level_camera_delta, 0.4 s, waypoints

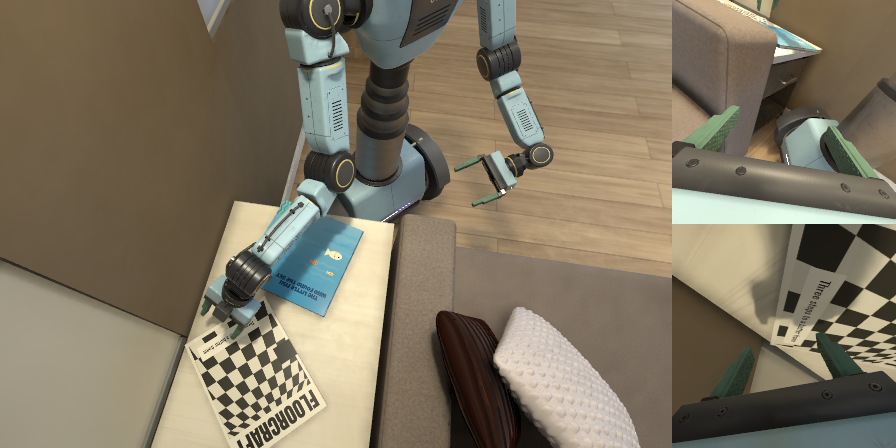R -289 870 173, -48 82 -31, 79 25 -56, 80. L 375 928 582, -92 29 -28, -32 -11 94, 110. Camera 1505, -2 90 44, 100 2 0

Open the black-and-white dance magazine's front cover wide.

R465529464462559486500 L500500500
